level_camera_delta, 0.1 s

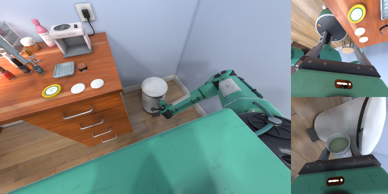R 127 783 472, -12 67 74, -13 -75 65, 62. L -374 176 197, 44 88 -20, 44 -1 90, 110. Camera 1087, 0 82 57, 100 0 0

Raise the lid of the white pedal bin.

R498488508500500500490 L500500500
